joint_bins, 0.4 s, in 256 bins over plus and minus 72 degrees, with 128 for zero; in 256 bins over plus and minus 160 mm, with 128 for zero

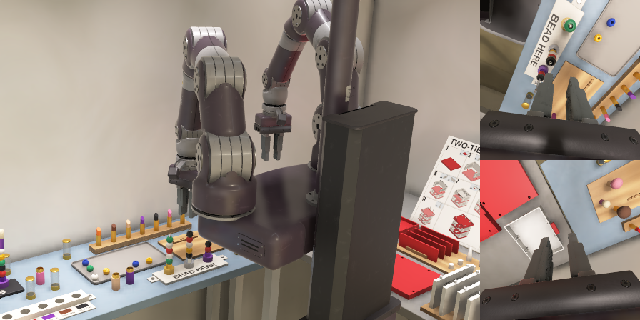R joints 24 10 42 93 0 36 0, 385 -337 241, -1 0 -100, 41 91 0, 26. L joints -32 29 35 90 1 25 -47, 384 -17 156, -1 0 -100, 98 20 -1, 22. Torso joints 813. Base. Camera -883 1168 902, 64 -69 -33, -72 -69 5

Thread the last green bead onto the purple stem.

128 128 128 128 128 128 128 70 152 132 127 124 127 128 103 61 128 128 128 128
